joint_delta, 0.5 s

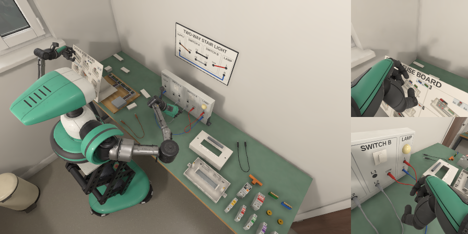R joints 75 50 -77 116 34 -99 133, 534 -195 142, 39 18 -90, 43 -90 0, 13, tips 17 27 106, 17 67 108, 6 43 74, -10 40 66, -21 39 59. L joints -25 44 87 132 71 -91 52, 292 525 345, 57 -25 -78, -56 -81 -16, 13, tips 17 -27 106, 17 -67 107, 7 -43 74, -10 -40 66, -22 -39 60. Torso joints 290. Base. Camera -54 -719 1146, 45 39 -80, 68 -73 2

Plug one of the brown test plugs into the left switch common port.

R460499436623433603440500t500499501i500500500m500500500l500501499 L500499499501499501499501t500500499i500500500m500500500r500500499l500500500 T501 B500500500
